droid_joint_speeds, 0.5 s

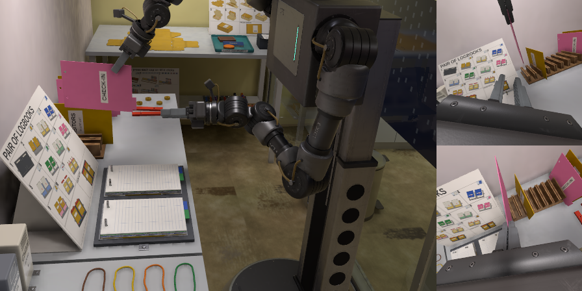R joints 120 4 -118 101 -71 -8 19, 613 -97 1158, 56 -15 -82, -26 -97 0, 1. L joints 5 -2 -65 118 61 -25 -59, 477 -20 1041, 98 -20 -7, -21 -81 -55, 20. Torso joints 826. Base. Camera 613 1293 1616, -20 -87 -46, -98 20 5

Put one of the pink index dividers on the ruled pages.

[0.00, 0.00, 0.00, 0.00, 0.00, 0.00, 0.00, 1.00, 0.16, -0.16, 0.07, -0.13, -0.11, -0.08, 0.72, 0.82, 0.000, 0.000, 0.000, 0.000]
